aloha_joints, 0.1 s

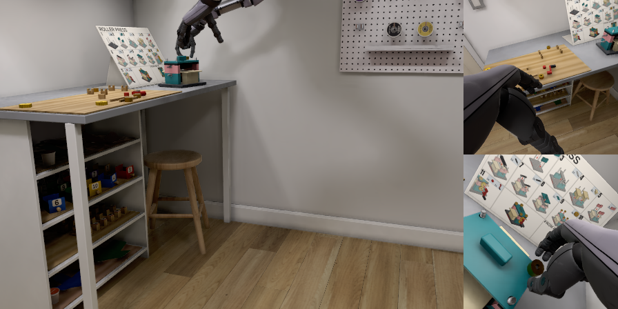R joints -22 36 94 19 -37 25, 361 -499 938, -1 0 -100, 97 -23 -1, 38, tips 15 20 124, 23 73 125, 5 73 126, -11 40 66, -27 37 59. L joints -55 14 135 38 -46 -8, 159 199 1003, -11 -41 -91, -98 21 3, 96, tips 15 12 123, 26 -105 124, 5 -106 125, -16 -106 122, -40 -102 103. Torso joints 767. Base. Camera -93 1647 998, 11 -96 -24, -99 -11 -1
[-0.959, 0.250, 2.357, 0.665, -0.802, -0.138, 1.00, 0.015, 0.012, 0.123, 0.026, -0.105, 0.124, 0.005, -0.106, 0.125, -0.016, -0.106, 0.122, -0.040, -0.102, 0.103, -0.380, 0.623, 1.640, 0.329, -0.646, 0.444, 0.39, 0.015, 0.020, 0.124, 0.023, 0.073, 0.125, 0.005, 0.073, 0.126, -0.011, 0.040, 0.066, -0.027, 0.037, 0.059, 0.767, 0.000, 0.000, 0.000]

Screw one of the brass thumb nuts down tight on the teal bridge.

[-0.958, 0.247, 2.358, 0.663, -0.803, -0.139, 1.00, 0.015, 0.012, 0.123, 0.026, -0.105, 0.124, 0.005, -0.106, 0.125, -0.016, -0.106, 0.122, -0.040, -0.102, 0.103, -0.367, 0.748, 1.615, 0.865, -0.602, -0.191, 0.39, 0.015, 0.020, 0.124, 0.023, 0.073, 0.125, 0.005, 0.073, 0.126, -0.012, 0.040, 0.066, -0.027, 0.037, 0.059, 0.767, 0.000, 0.000, 0.000]
